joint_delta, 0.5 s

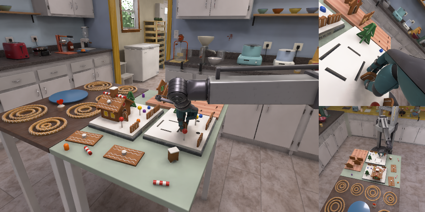R joints -37 85 280 -36 -99 108, 703 347 46, 0 -2 -100, 29 -96 2, 20, tips 15 30 122, 24 65 123, 6 65 122, -8 30 71, -18 30 64. Torso joints 687. Base. Camera 272 908 452, 66 -63 -41, -69 -73 1

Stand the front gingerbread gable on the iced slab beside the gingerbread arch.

R500515498499488491501t500500500i500500500m500501501r499501506l500502506
